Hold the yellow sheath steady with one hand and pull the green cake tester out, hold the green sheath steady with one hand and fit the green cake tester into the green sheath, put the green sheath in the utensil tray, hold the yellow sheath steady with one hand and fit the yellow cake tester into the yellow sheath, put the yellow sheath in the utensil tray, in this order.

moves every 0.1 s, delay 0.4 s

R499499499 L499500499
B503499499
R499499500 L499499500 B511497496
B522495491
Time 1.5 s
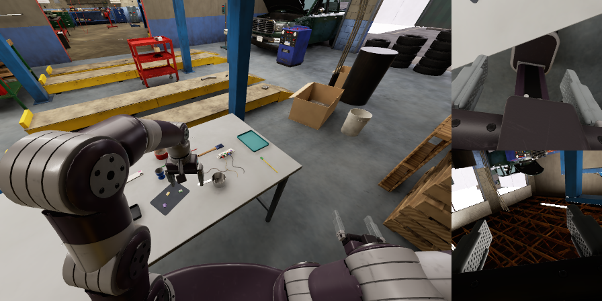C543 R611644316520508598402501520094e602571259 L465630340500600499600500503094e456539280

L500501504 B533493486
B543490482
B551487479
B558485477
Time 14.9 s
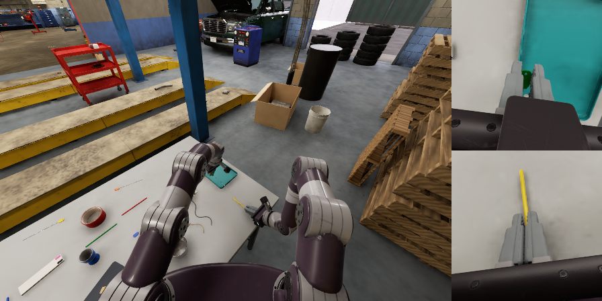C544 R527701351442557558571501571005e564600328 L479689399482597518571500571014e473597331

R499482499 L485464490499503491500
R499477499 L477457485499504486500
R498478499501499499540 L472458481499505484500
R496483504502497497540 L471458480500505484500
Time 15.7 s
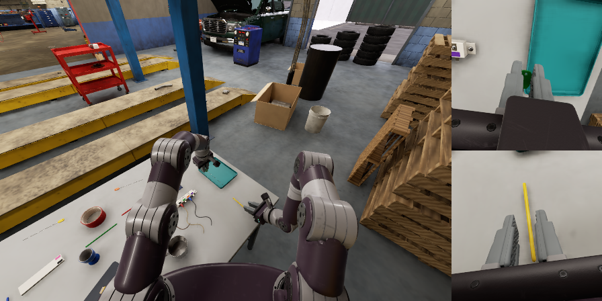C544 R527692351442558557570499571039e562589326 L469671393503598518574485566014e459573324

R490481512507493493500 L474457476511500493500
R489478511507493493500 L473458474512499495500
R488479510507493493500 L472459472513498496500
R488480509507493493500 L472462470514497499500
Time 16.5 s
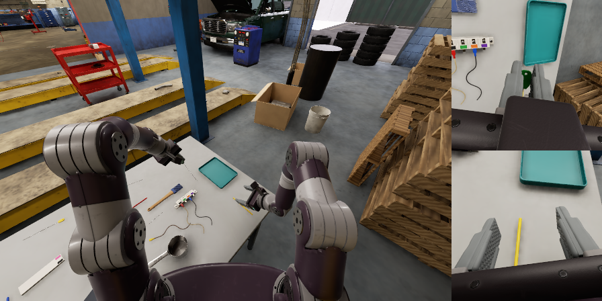C544 R519681362442558557552473581070e552577323 L447635375526585546568450554014e444544291

R498496500502499499500
L499500500
L500500501500500500500
R500500499
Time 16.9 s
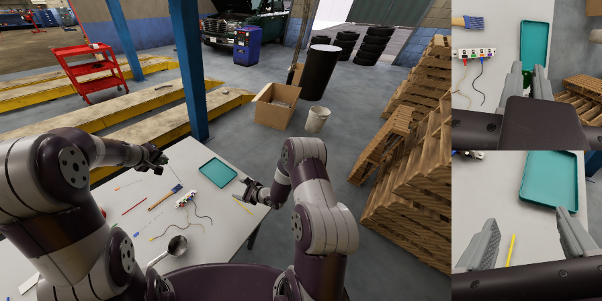C543 R514675366442558557541460582070e548573321 L436622362520575563566442548014e446538273

hold
hold
hold
L501499499
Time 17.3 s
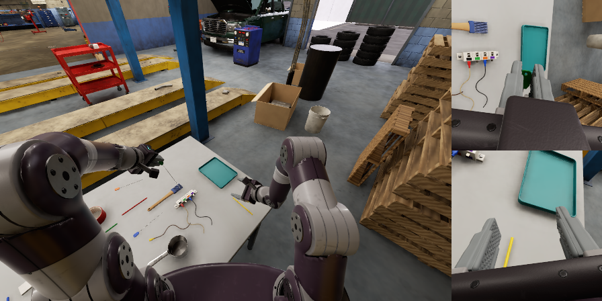C544 R514675365442558558541459582070e548573321 L435622362518575564566443549014e446538272

R501499499 L502499498
R502499499
hold
hold
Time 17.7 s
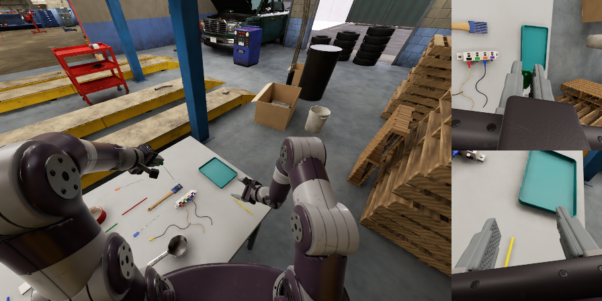C543 R513675366442557558541459582070e548573321 L435622362518575564566443549014e446538273

L500499499
B500500502
B501501508
B502502518
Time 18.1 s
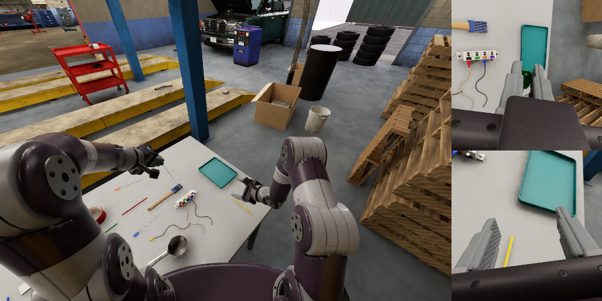C543 R514675365442557558541459582070e548573321 L435622361518575564566443548014e446538272

B504503528
B505505537
B505506546
B506507554
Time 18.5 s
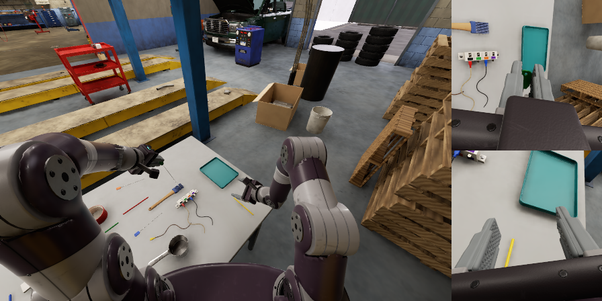C543 R514675366442557558541459582070e548573321 L435622361518575564566443549014e446538273

R499499498 B507507561
B508508567
B508509572
B508510577
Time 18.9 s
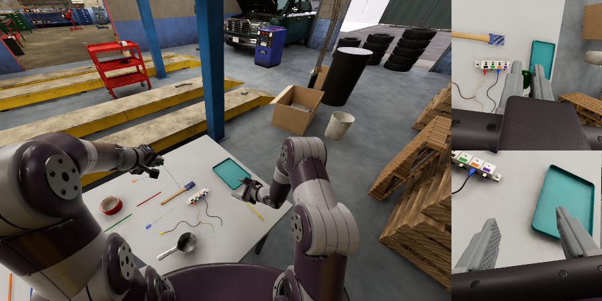C544 R514675365442557558541459582070e548573321 L435622361518575564566443549014e446538272

B509510581
B509510582
B510510584
B509510584
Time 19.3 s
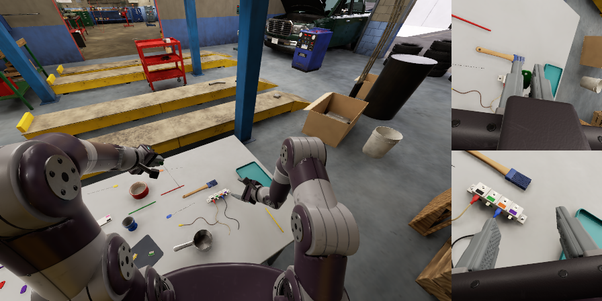C544 R514675365442557558541459582070e547573321 L435622361518575564566443549014e446538272

B509510582
B509510579
B509510576
B508509572
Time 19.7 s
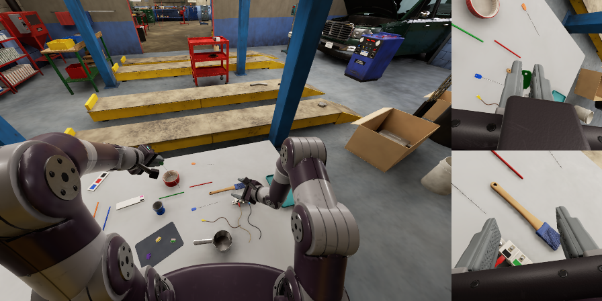C544 R514675365442558558541459582070e548573321 L435622361519575564566442548014e446538272

B507508565
B507507559
B506506551
B505505543
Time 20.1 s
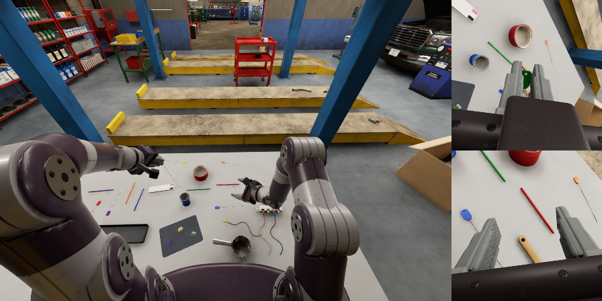C544 R514675365442558558541459582070e548573321 L435622361519575564566442548014e446538272

B504504534
B503503525
B502502516
hold
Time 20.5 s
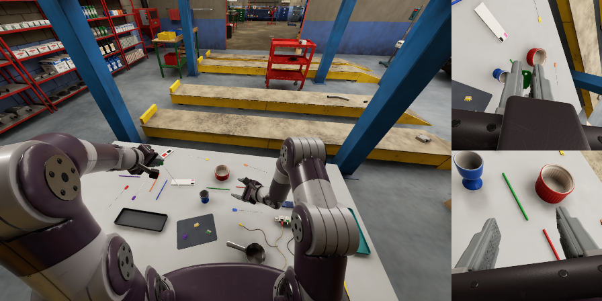C544 R514675365442558558541459582070e550573320 L435622361519575564566442548014e447538273

hold
hold
hold
hold
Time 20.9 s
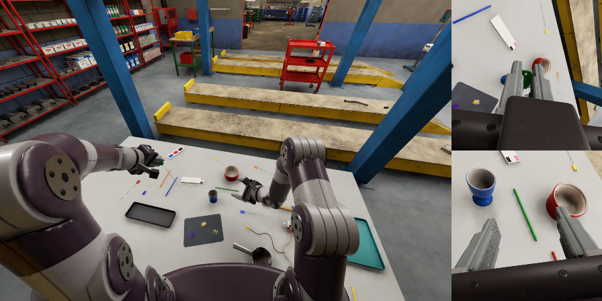C543 R514675365442558558541459582070e548573321 L435622361519575564566442548014e447538272

R499498501500500500475
R495493513501498497500
R491488525502496494500
R488484532502495493500
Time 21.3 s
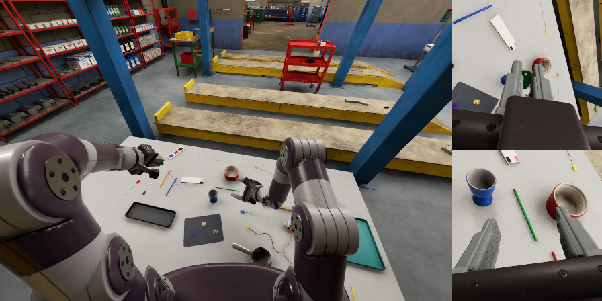C543 R514675365442557558541459582070e548573321 L435622361518575564566443549014e446538272

R488482532503496492500
R489480531504497492500
R490480528504497492500
R495487517
